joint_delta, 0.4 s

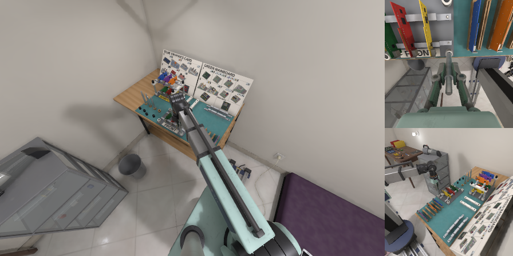R joints -59 92 101 92 0 -91 59, 389 558 127, 0 0 -100, 0 -100 0, 14. Torso joints 647. Base. Camera 15 210 826, 47 32 -82, 56 -83 0

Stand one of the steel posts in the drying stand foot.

R501489500500500511499486 B500500500
